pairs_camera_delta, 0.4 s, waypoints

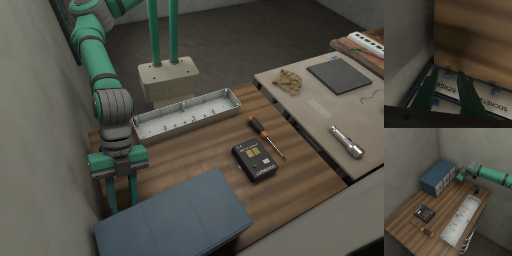R -171 215 544, 1 96 27, 86 -15 49, 36. Camera 613, 6 -60 -80

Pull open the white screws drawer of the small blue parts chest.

position x=+0 y=+13 z=+3 rotation rx=-0.2 ry=+0.0 rz=+0.1
